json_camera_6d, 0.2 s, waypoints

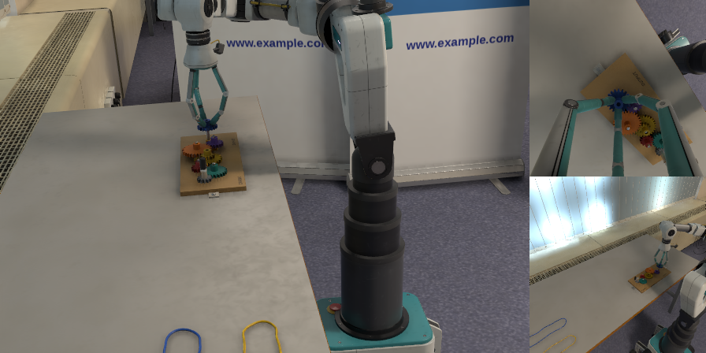R -150 -143 1849, 6 91 41, 44 34 -83, 13, tips 0 -12 199, 13 7 199, -10 7 199. Base. Camera 720, -5 -90 -42
{"arm": {"position": [-0.150, -0.143, 1.849], "rotation": [0.897, -0.225, 0.379, 0.438, 0.344, -0.831], "gripper": 0.013, "thumb": [0.000, -0.012, 0.199], "index": [0.013, 0.007, 0.199], "middle": [-0.010, 0.007, 0.199]}, "base": [0.000, 0.000, 0.000]}

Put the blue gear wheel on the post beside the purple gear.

{"arm": {"position": [-0.150, -0.141, 1.849], "rotation": [0.897, -0.225, 0.379, 0.438, 0.344, -0.831], "gripper": 0.000, "thumb": [0.000, -0.010, 0.198], "index": [0.009, 0.006, 0.198], "middle": [-0.008, 0.006, 0.198]}, "base": [0.000, 0.000, 0.000]}
